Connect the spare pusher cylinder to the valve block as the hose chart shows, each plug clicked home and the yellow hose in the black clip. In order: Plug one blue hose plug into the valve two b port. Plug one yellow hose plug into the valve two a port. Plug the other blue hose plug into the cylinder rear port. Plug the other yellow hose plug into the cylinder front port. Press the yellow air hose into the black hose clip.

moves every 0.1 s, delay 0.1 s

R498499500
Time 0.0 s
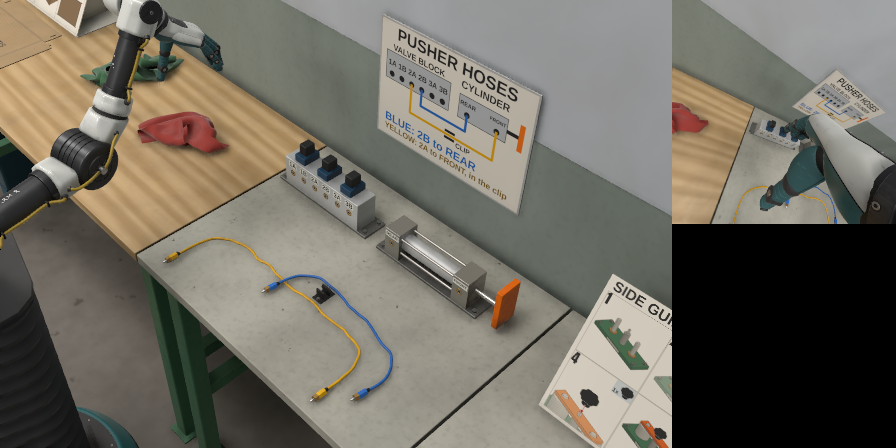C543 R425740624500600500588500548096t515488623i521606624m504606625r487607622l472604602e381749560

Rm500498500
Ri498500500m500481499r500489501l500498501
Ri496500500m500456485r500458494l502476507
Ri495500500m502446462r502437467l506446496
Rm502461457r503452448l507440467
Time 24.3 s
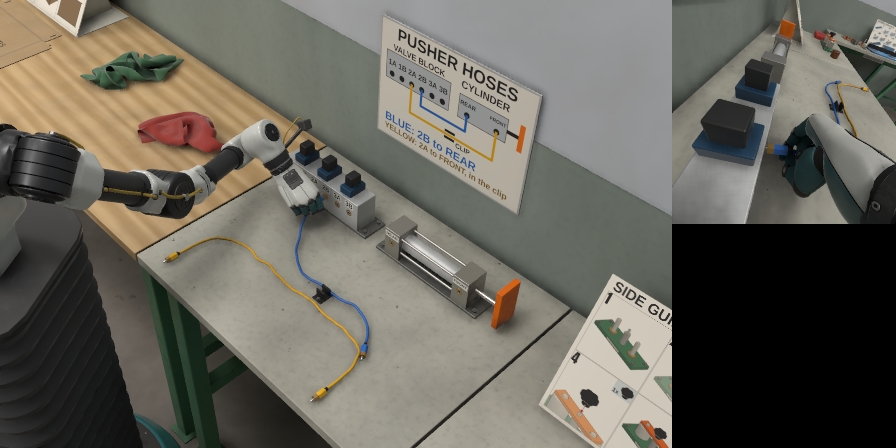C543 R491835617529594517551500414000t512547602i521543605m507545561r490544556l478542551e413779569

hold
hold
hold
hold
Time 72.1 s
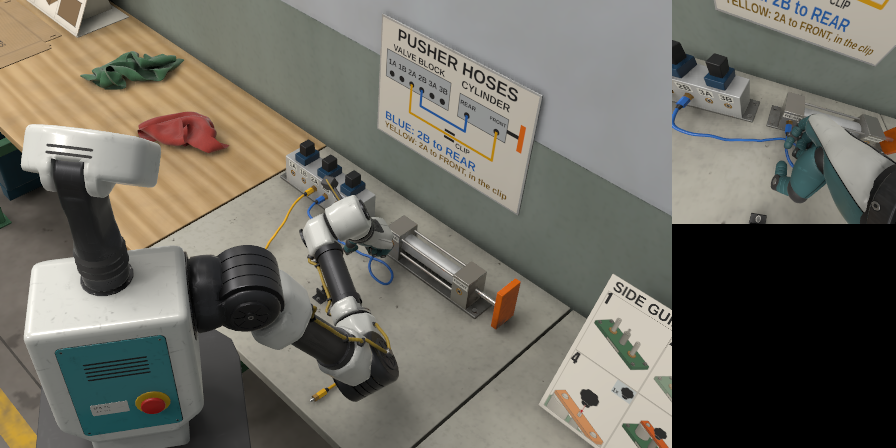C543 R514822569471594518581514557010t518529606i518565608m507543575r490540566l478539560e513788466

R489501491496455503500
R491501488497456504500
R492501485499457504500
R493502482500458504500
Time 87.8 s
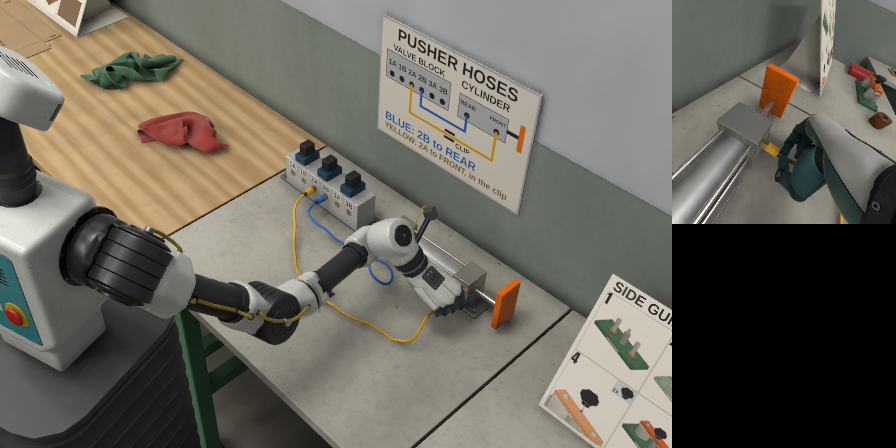C543 R560832538520595522574500432000t517537606i519553608m507544565r490542558l478541553e467785494

Rt501494501i499509500r500499503
Rt500494501i499507501m500500502r500500502l500500502
Rt500498500i500502500r500500502
Ri500499500m500500502r500500502l501500502
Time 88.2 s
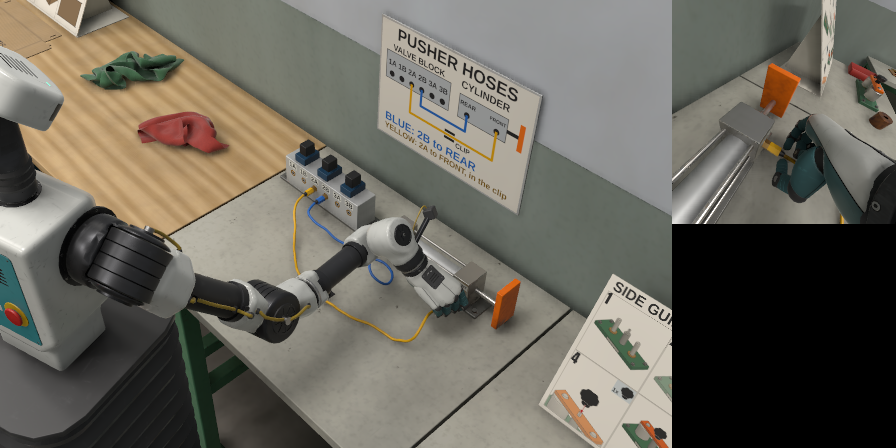C543 R560832539520595522574500433007t518531606i518563608m506543571r490541563l478539558e467784494

R498497499t499496500i499503500m500500502r500500502
R497492498i499504500m500500502r500500502
R494487496t500497500m500500502
R491481494501497499500r500499501
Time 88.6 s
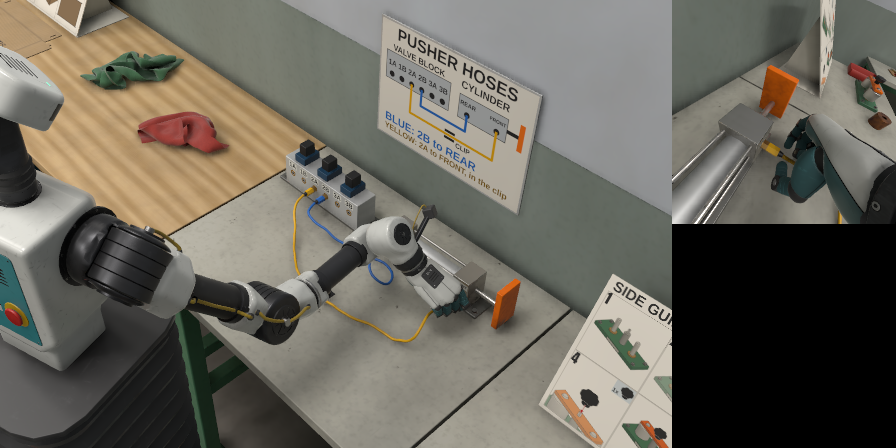C543 R559831538520595522574500433012t517528606i517566608m506543573r490541565l479539559e467785494

R487479493502492499500
R484479495505485498500
R480482497508477498500
R477488501510470498500
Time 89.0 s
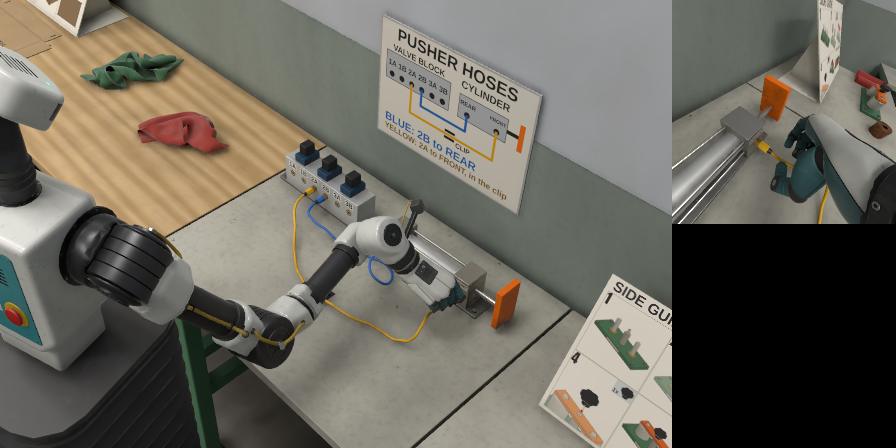C543 R554823536519594530583501444012t517528606i517567608m506543574r490540566l479539559e465790484

R474493504512465499500
R471498506514462500500
R466500506515459502500
R463502505514460503500
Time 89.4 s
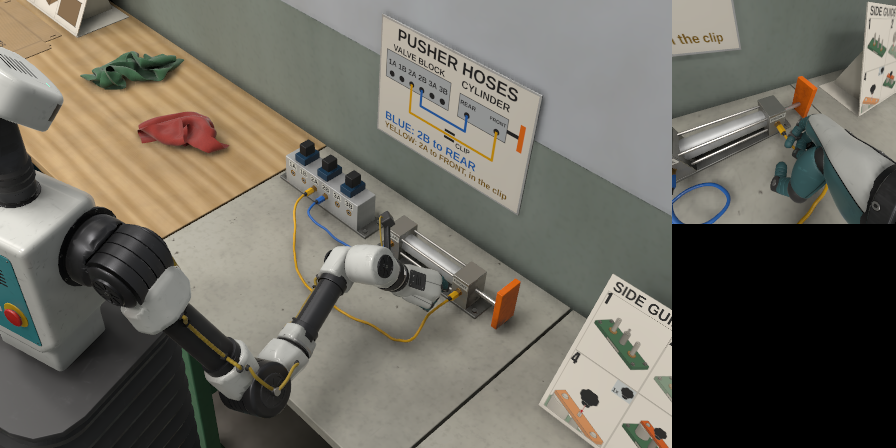C543 R542821539499587550600505492012t517528606i517567608m506543574r490540566l479539559e464794461

R461504504514462504500
R461506503514466505500
R461507501514469506500
R462509499513472506500
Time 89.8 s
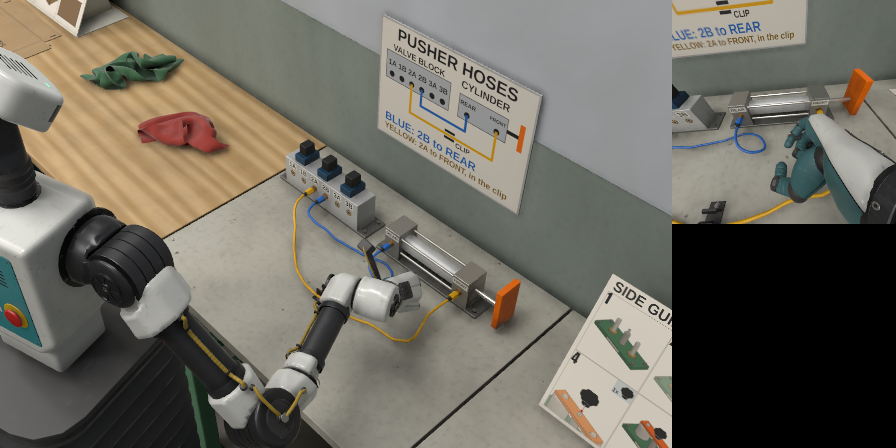C543 R525823541466575557590507544012t517528606i517567608m506543574r490540566l479539559e468788441

R464510497513476506500
R468509496512479506500
R475507495510482505500
R484504496508488503500
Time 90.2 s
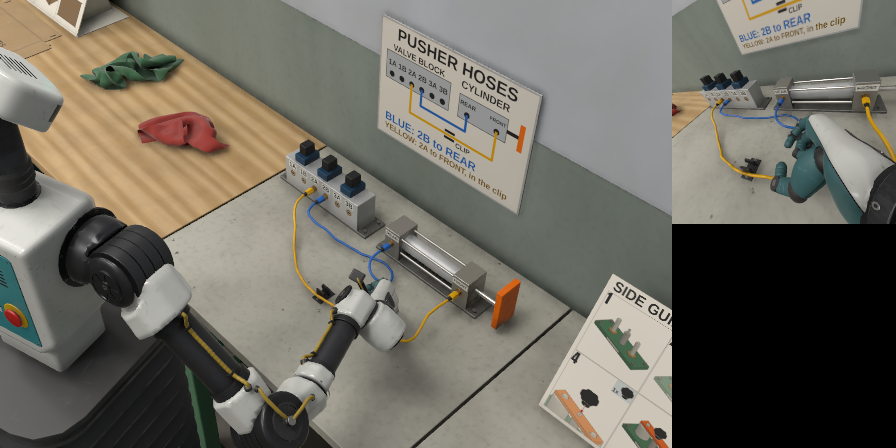C543 R510827540443562553570503572012t517528606i517567608m506543574r490540566l479539559e471782434

R493501498505494502500
R498499499
hold
hold
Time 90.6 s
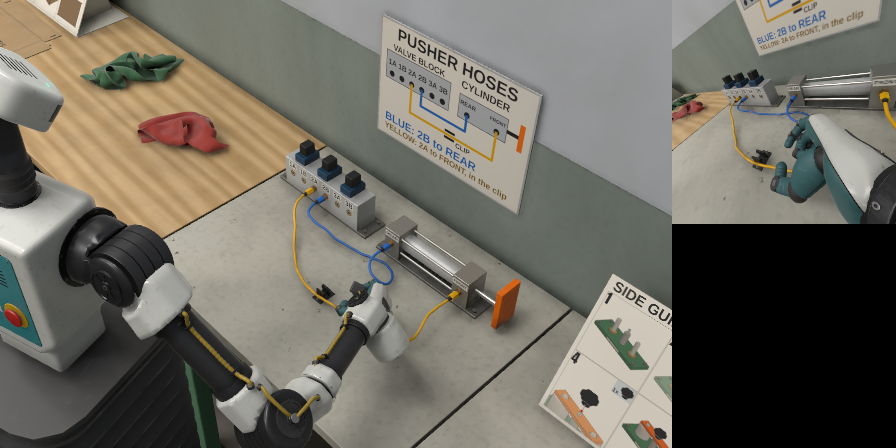C543 R507828539437557552563500577012t517528606i517567608m506543574r490540566l479539559e473781434

hold
R499499501500499500500
R498500502499499499500
R495502504497500496500
R491504507494501493500
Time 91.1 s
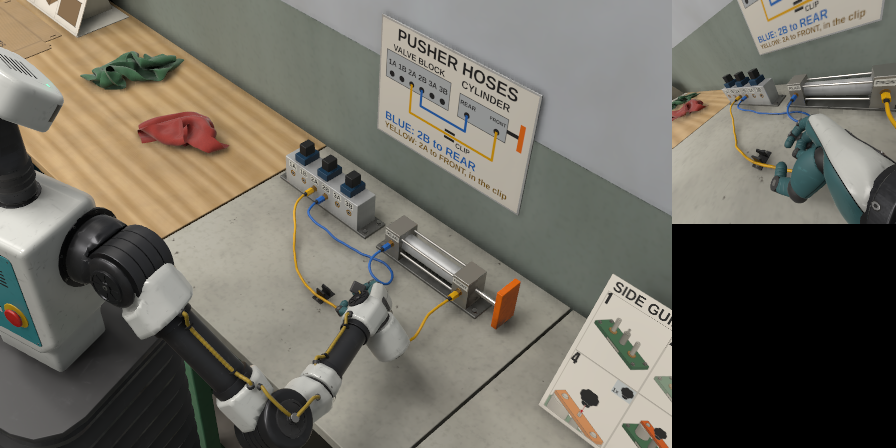C543 R506828539437559551563500578012t517528606i517567608m506543574r490540566l479539559e473781434

R487507509491502489500
R485509512489502486500
R484510514488502484500
R484510514487502484500
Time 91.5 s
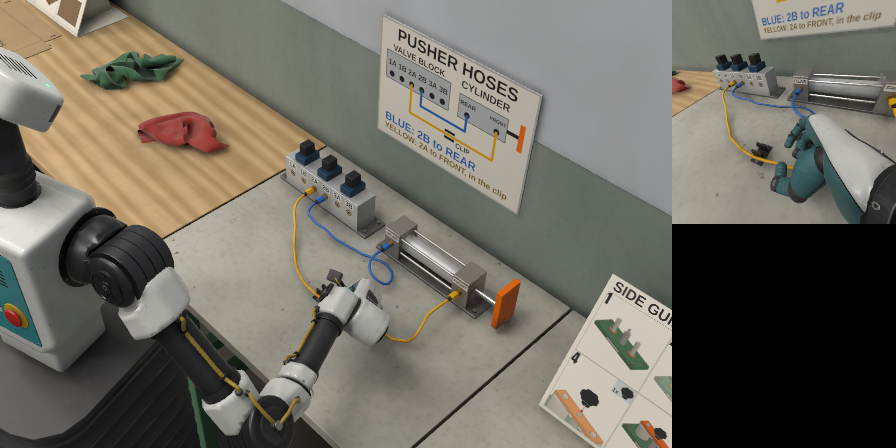C543 R502833543449574543564500576012t517528606i517567608m506543574r490540566l479539559e465788437

R485513513488502486500
R487515511489502488500
R491516507492502491500
R494514504495501494500t500505500i501495500
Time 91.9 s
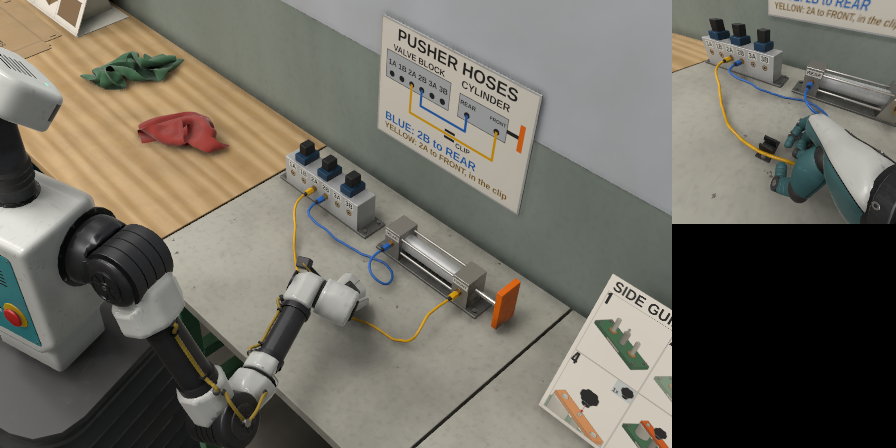C543 R497839547465588531567500575012t517528606i517567608m506543574r490540566l479539559e451799449

R497512501
R499508501i500495500
Ri500495500
Ri501495500
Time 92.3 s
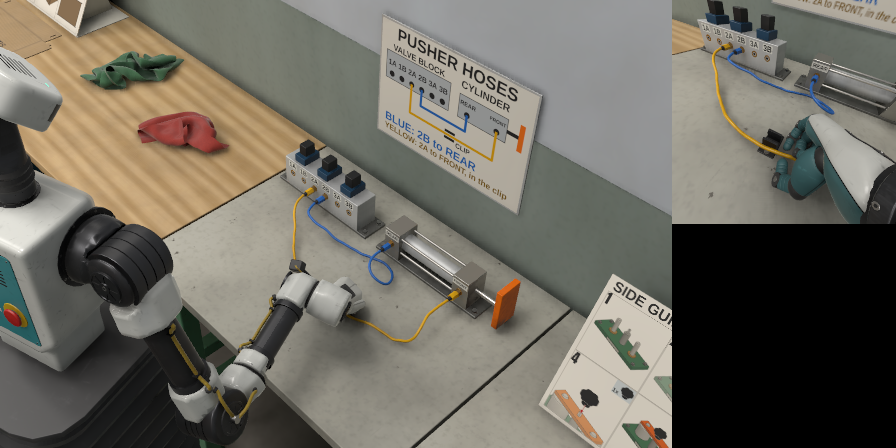C543 R497843548468590529567500574005t518532606i518561608m506543574r490540566l479539559e446801453

R499502500t500502500i501495500
Rt499503500i500495500
Rt499504500i500495500
Ri500496500
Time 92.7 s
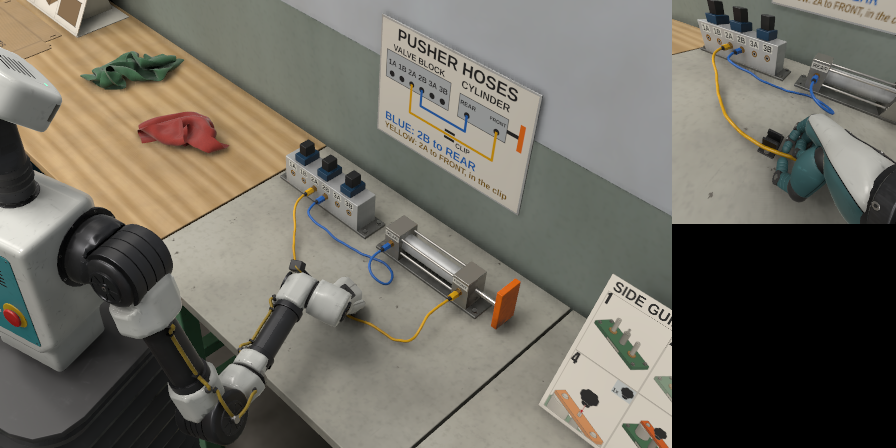C543 R497843548468590529567500574000t518534606i519555607m506543574r490540566l479539559e446801453

Rt500503500i501496500
Rt500504500i501495499
Rt499501500
Rt499502499i500498499
Rt500504498i501496498m500500498r500500498l500500498
Rt500507497i501494496m500500497r500500497
Rm500500497r500500497l501500497
R499499500m500500497r500500497
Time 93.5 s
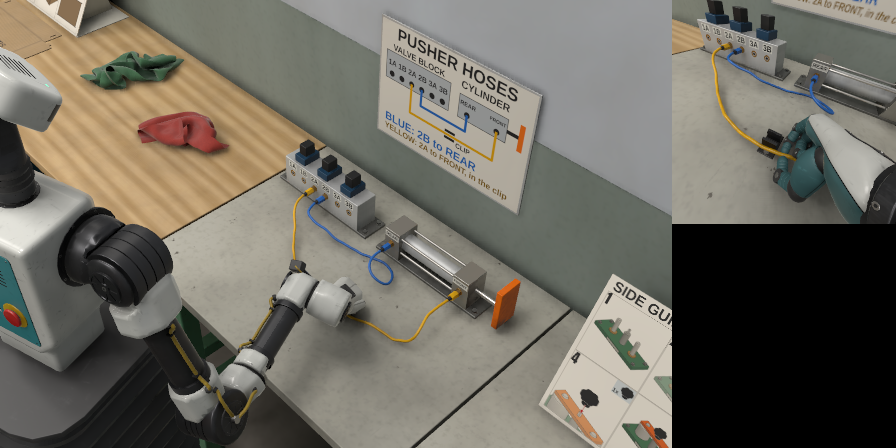C543 R497843548468590529567500574000t518536606i520553608m506543572r490540564l479539558e446801453

R499495500i501494497m500500497r500500497l501501498
R499491501m500500497r500500497l500500498
R500486501500501500500t500505498m500500497r500500497l500500498
R501485502500503500500t499503498i500496498m500500497l500500498
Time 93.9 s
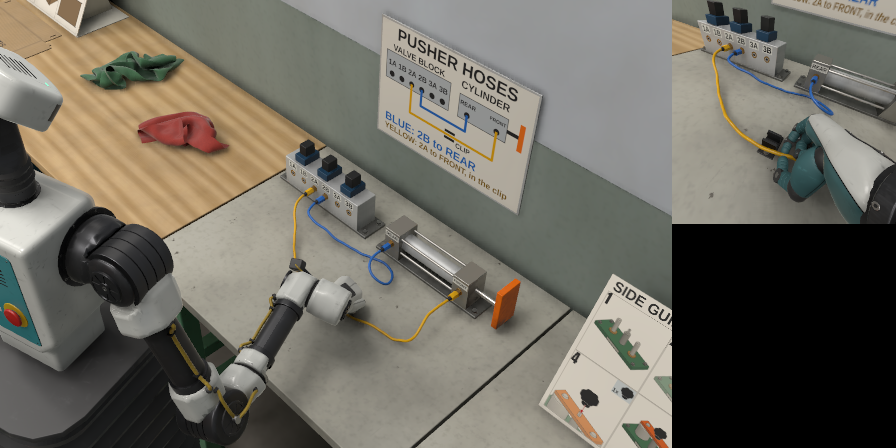C543 R497842548468590529567500574000t518536606i519553608m506543568r490540561l479540555e446801453

R503486504500506500500t500503499i500497499m500501498r500501499
R503489505500506500500r500502500l500501499
R503493505500506500500l500501500
R502497504500504500500m500500501
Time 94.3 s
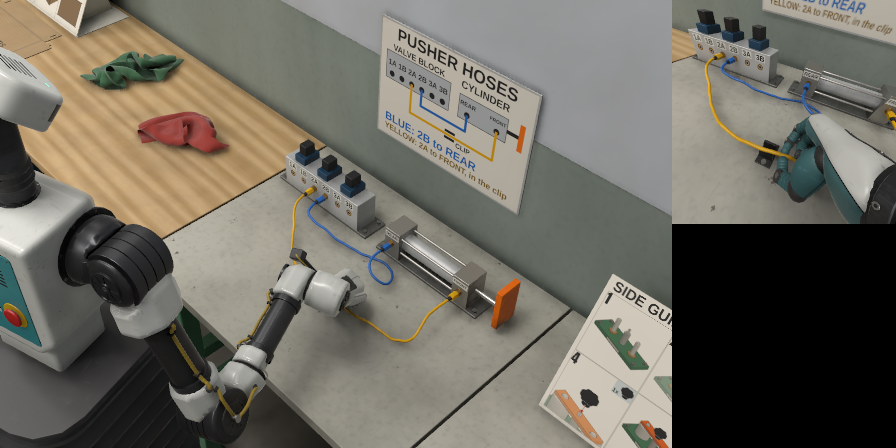C543 R498837549470590531572500570000t518535606i519553608m506544565r490541559l479540553e446801454

R501499502l500500501
hold
hold
hold
hold
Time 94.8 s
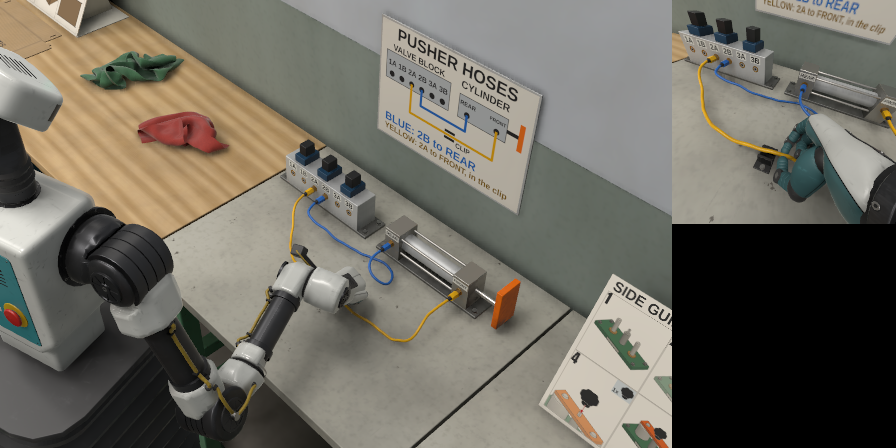C543 R499837550471590532574500567000t518536606i519553608m506544566r490542559l478541554e445801455

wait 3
R499499501
hold
R500499501
hold
hold
R499499500500502500500
R497499499500507500500
R496500498500512499500
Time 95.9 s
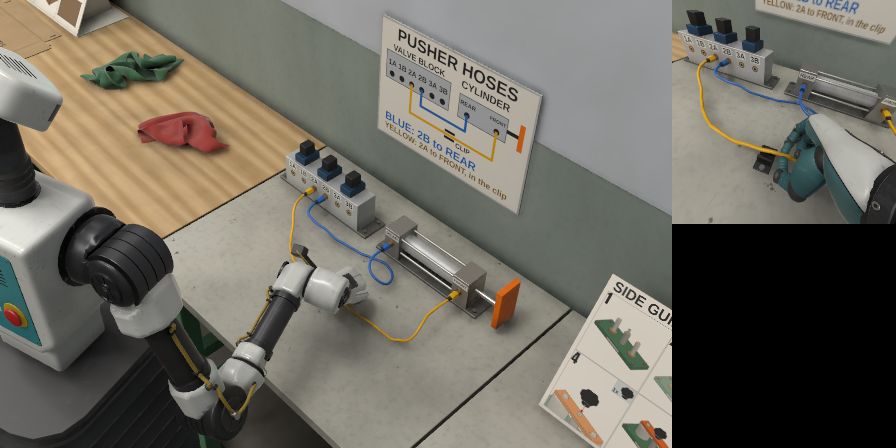C543 R499837550471590532575500566000t518536606i519553608m506544566r490542559l478541554e445801455

R497502499500510499500
R498505500i501496498
R499508500
R499509500
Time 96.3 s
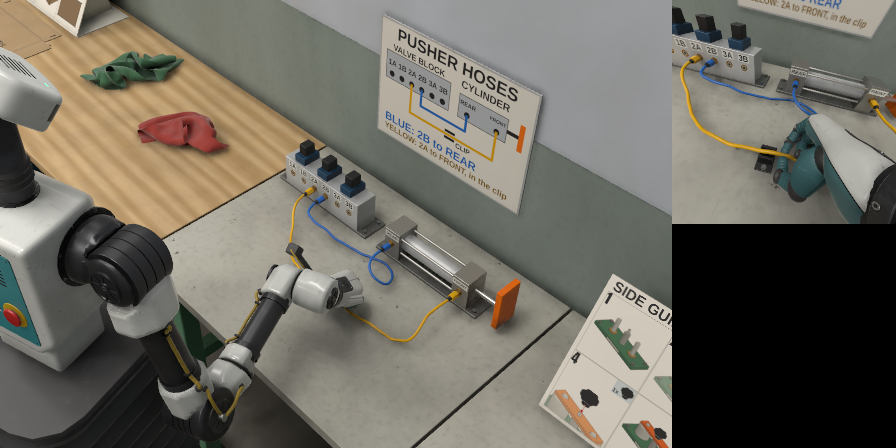C543 R498838550476590536582500557000t518536606i519553608m506544566r490542559l478541554e440803456

R499508501
R499508501
R499506501
R499505500
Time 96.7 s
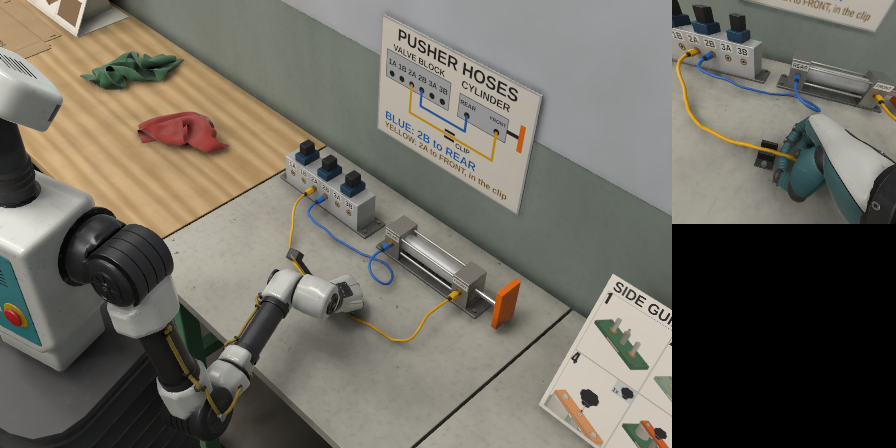C543 R498842550476590535582500557000t518536606i520553608m506544566r490542559l478541554e439803457

hold
hold
R500500500
R500498501t500502499i500500499m500500502r500500502l501500501
Rt499497500i499507500m500499505r500498503l500500502
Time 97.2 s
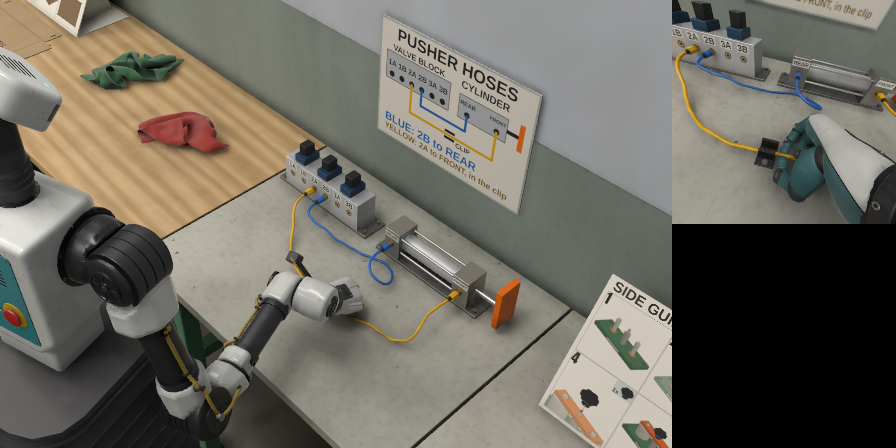C543 R498843550476590536582500557000t518536606i520553608m506544566r490542559l478541554e439803457

Rt499494500i498511500m500500506r500498504l501498504
Ri498510500m500500506r500498504
Rt500496500i499505500m500500502r500500502l500499503
Rm500500501r500500502
